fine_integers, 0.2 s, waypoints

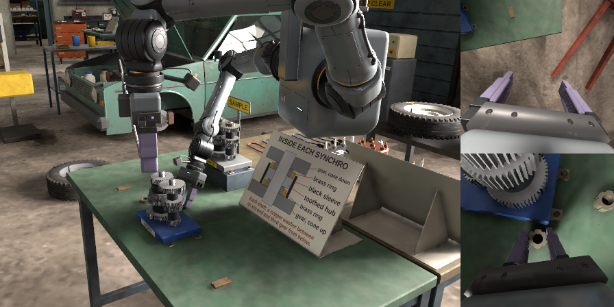R 362 -313 20, 40 34 -85, 65 -76 0, 37. L 500 343 446, 0 0 -100, 0 100 0, 94. Base. Camera 529 1131 732, -22 -92 -34, -97 22 1
36157,-31260,2008,-26769,-9861,-7614,3741,49972,34312,44620,4,31414,-3,9400,0,0,0

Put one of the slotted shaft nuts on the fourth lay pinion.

36188,-31296,2049,-26770,-9821,-7635,105,49950,34299,44561,3,31415,-3,9400,-52,-19,3
